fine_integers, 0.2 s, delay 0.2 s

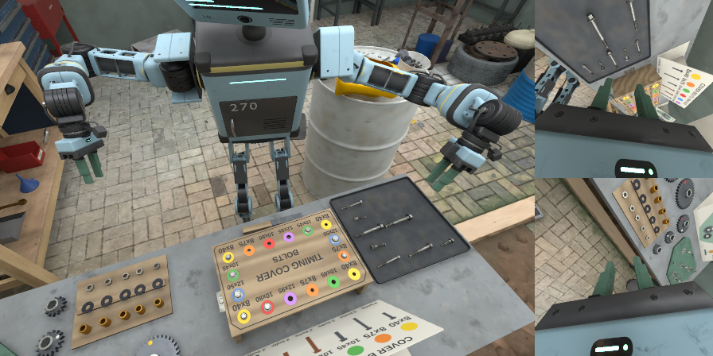R 344 -498 267, 43 0 -90, 89 -16 42, 33. L 463 468 245, 22 -45 -86, 89 -27 37, 40. Base. Camera 886 -35 838, -64 5 -77, 10 99 -2
34375,-49774,26660,21480,18262,4860,3290,46287,46840,24504,21567,14826,-1023,3980,0,0,0

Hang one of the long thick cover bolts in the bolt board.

34381,-49777,26656,21482,18259,4844,3290,44087,51164,16914,19202,17477,-3109,3980,0,4,-2
